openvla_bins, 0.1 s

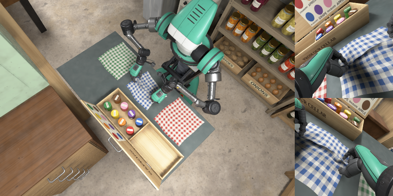R -73 -138 1395, 6 46 88, -71 64 -29, 18, tips 15 24 124, 15 70 125, 7 44 74, -10 40 66, -21 39 60. L 45 5 1347, -14 27 95, 75 -60 28, 0, tips 16 -37 123, 20 -51 124, 7 -45 62, -10 -43 56, -22 -42 51. Base. Camera 1264, 5 -37 -93

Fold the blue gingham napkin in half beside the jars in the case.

128 129 128 128 128 128 47 128 128 128 128 128 128 128 128 128 128 128 128 128 128 128 128 128 128 128 128 128 0 128 128 128 128 128 128 128 128 128 128 128 128 128 128 128 128 128 128
